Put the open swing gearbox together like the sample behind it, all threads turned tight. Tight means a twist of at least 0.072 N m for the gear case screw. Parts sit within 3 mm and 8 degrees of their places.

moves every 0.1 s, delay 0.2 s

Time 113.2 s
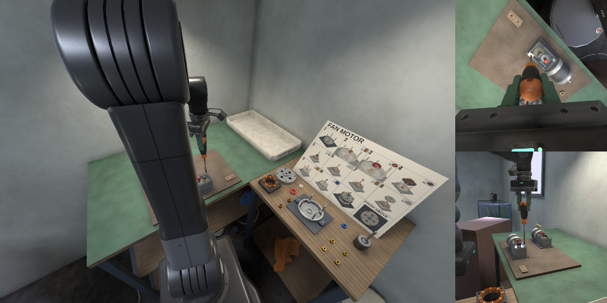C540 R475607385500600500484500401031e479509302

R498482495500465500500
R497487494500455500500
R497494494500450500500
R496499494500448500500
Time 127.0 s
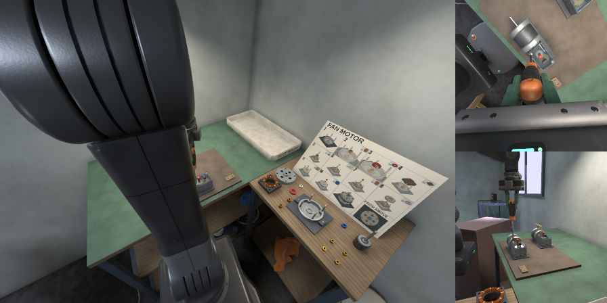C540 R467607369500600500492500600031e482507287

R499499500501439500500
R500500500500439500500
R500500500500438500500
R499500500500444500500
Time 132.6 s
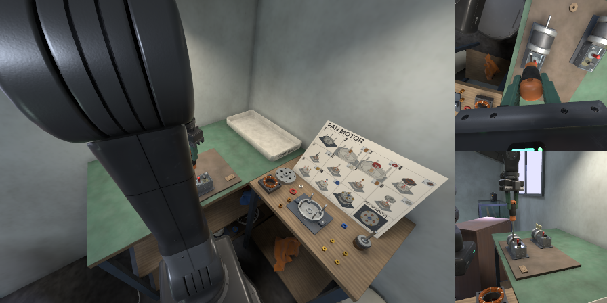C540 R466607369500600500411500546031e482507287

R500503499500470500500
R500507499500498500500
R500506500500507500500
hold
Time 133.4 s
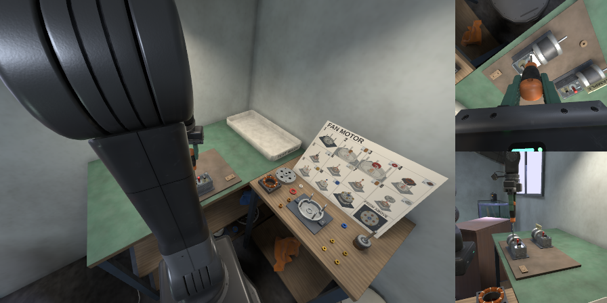C540 R466609369500600500400500497031e481507288

R501502500499560500500
R501502500499560500500
R501502499500561500500
R500502499500561500500
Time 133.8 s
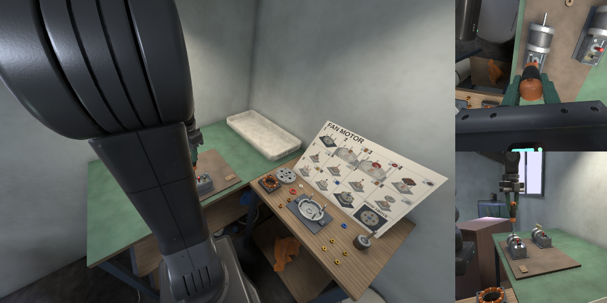C540 R466609369500600500431500573031e481507288

R500502499500560499500
R500502499499560500500
R501502499500561500500
R500502499500561500500
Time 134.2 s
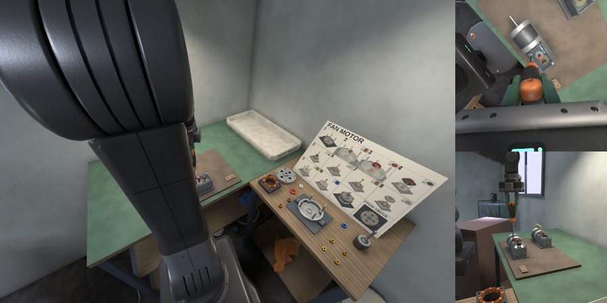C540 R466609369500600500511500599031e482507288

R500502499499560500500
R500502499499560500500
R500502499499561500500
R500502499499561500500
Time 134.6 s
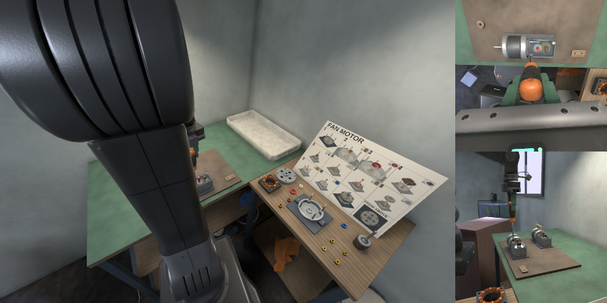C540 R466609368499600500583500555031e482507288

R500502499499560500500
R499502499499560500500
R499502499499561500500
R500502500499561500500
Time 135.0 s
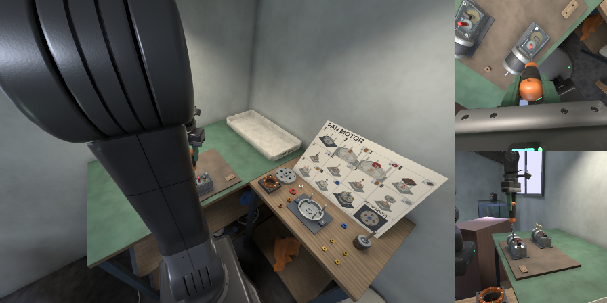C540 R466609368499600501596501471031e482507287

R500502500499560500500
R500502500499560500500
R500501500499557500500
R500498499500537500500
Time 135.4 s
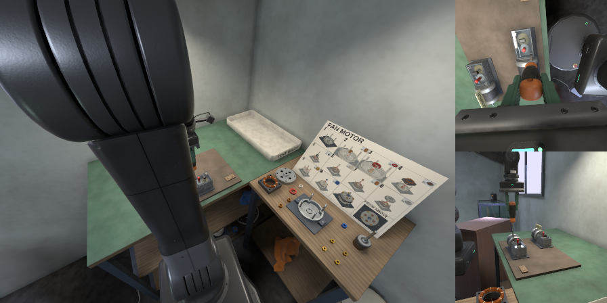C540 R466609368500600501540501408031e482507288

R500494499500510500500
R500494499500478500500
R500497500500453500500
R500499500500441500500
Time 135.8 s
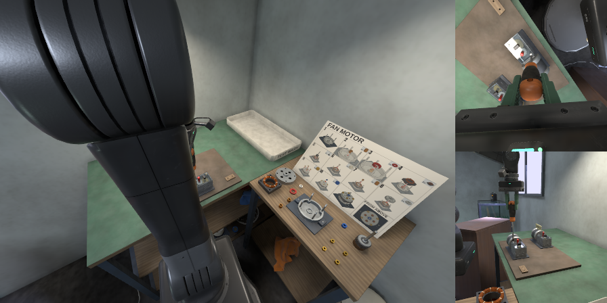C540 R466607368500600501504501400031e482507287

R500499499500439500500
R501500499500439499500
R501500499500439499500
R500500500500439500500
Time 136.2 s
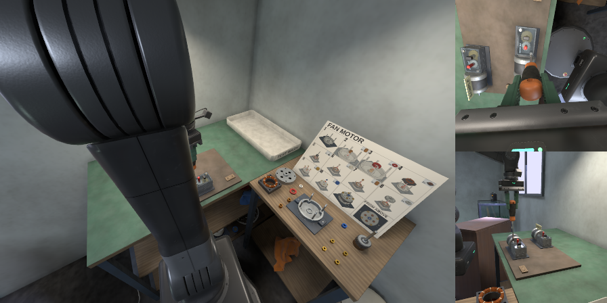C540 R466607368500600500577501436031e482507287

R500499500500439500500
R501499500500439500500
R501500500500439500500
R501500500500439500500
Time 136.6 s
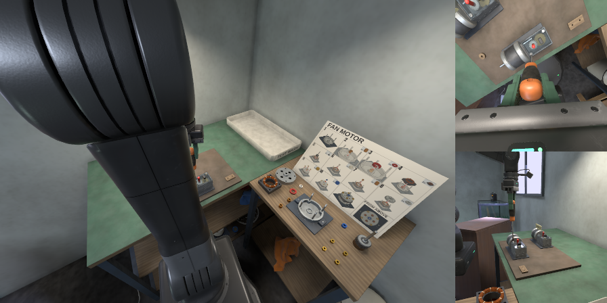C540 R466607368500600500598500520031e482507287

R500500500500439500500
R500499500500439500500
R500499500500439500500
R500500501500439500500
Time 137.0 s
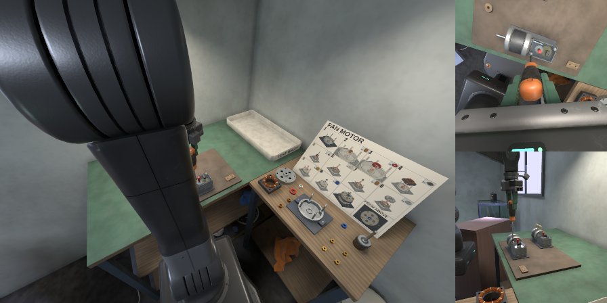C540 R467607368500600500546500589031e482507287

R500500501500439500500
R500500500501439500500
R499499499501439500500
R499499499500439500500
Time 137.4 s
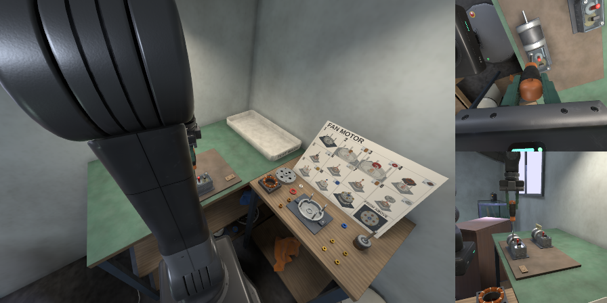C540 R467607369500600499459501591031e482507288

R499500500500439500500
R500500500500439500500
R500500500500444500500
R500503500500470500500
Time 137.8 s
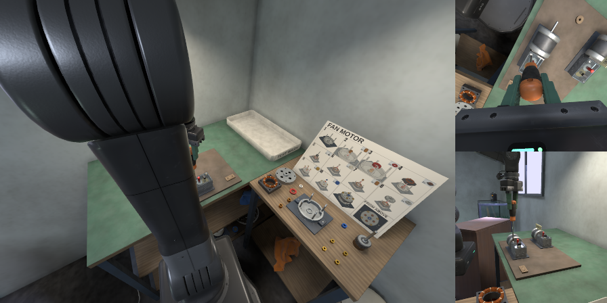C540 R466607369500600500403500525031e482507287

R500507500500498500500
R500506499500507500500
hold
R500502499
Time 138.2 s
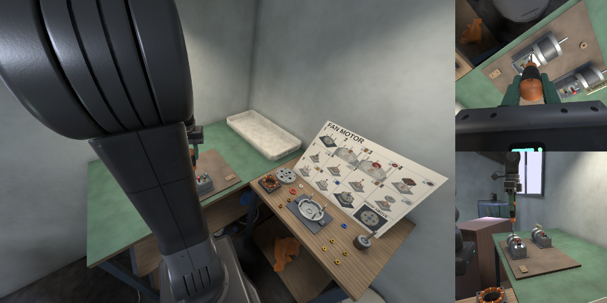C540 R466609369500600500400500492031e481507288

hold
R500502500499504500500
R500502500500524500500
R501502499500547500500
R501502499500558500500
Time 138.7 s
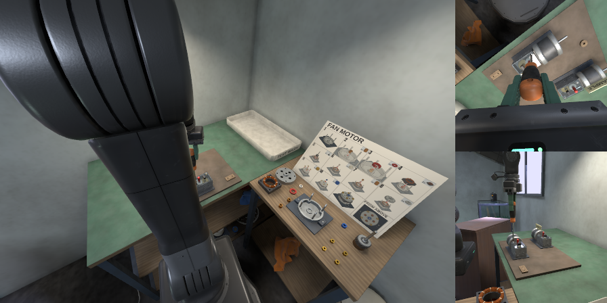C540 R466609369500600500400500495031e481507288

R501502499500560500500
R500502500499560500500
R500502499499561500500
R500502499500561500500
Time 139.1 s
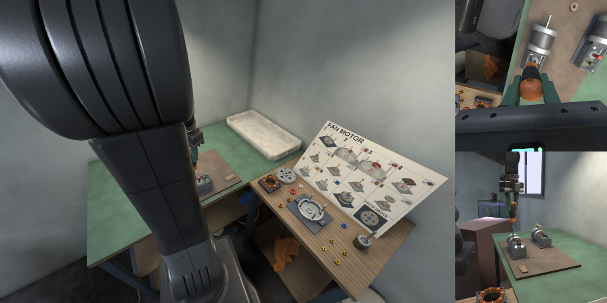C540 R466609369500600500424500565031e481507288

R501502499500560500500
R501502499500560500500
R500502499499561500500
R500502499499561499500
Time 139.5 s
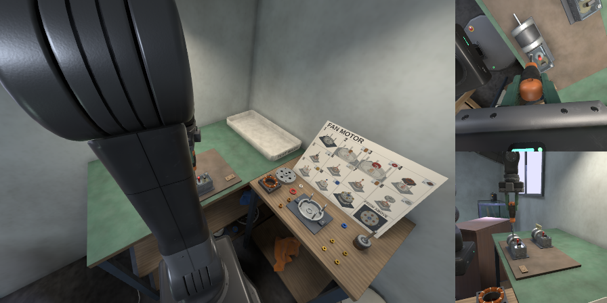C540 R466609369500600500501500600031e482507288

R500502499499560499500
R500502499500560500500
R500502499500561500500
R500502499499561500500
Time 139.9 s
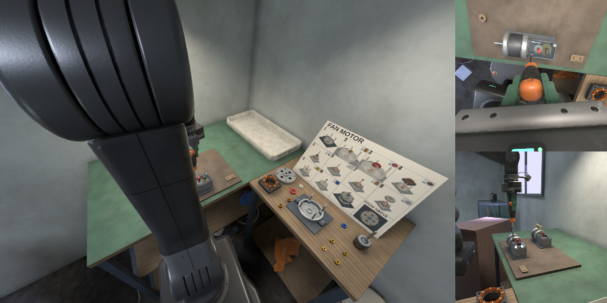C540 R466609368499600500583500555031e482507287

R500502500499560500500
R500502500499560500500
R500502499499561500500
R499502499499561500500
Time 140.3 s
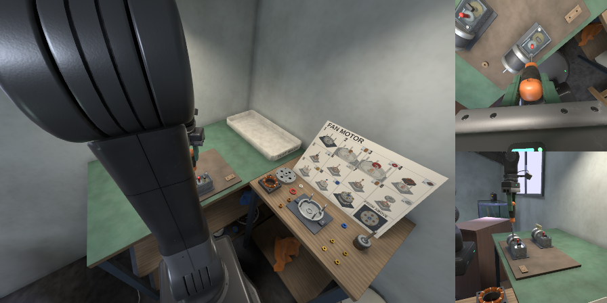C540 R466609368499600501598501482031e482507287

R499502499499560500500
R500502500499560500500
R500502500499557500500
R500498500499537500500
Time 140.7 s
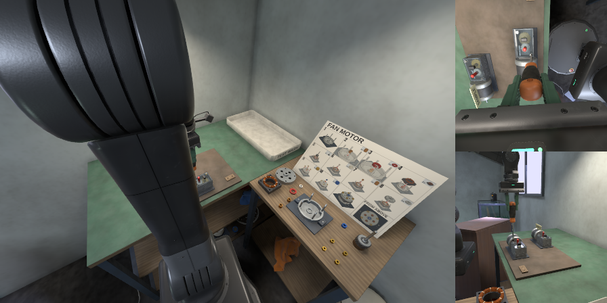C540 R466609368500600501549501413031e482507288

R500494499499510500500
R500494499500478500500
R500497499500453500500
R500499499500441500500
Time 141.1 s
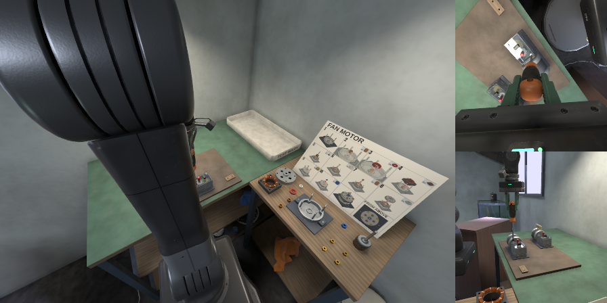C540 R466608368500600500500500400031e482507287

R500500499500439500500
R501500499500439500500
R501500500500439500500
R501499500500439500500
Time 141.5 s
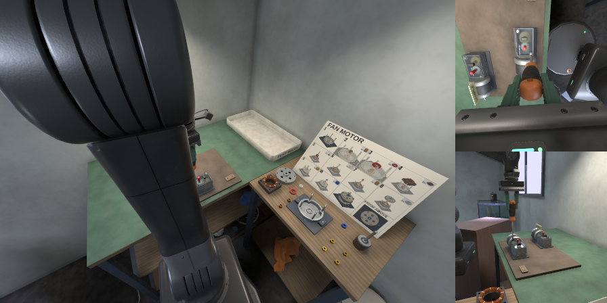C540 R466607368500600500570500428031e482507287

R500499500500439500500
R500499500500439500500
R501500500500439500500
R501500500500439500500
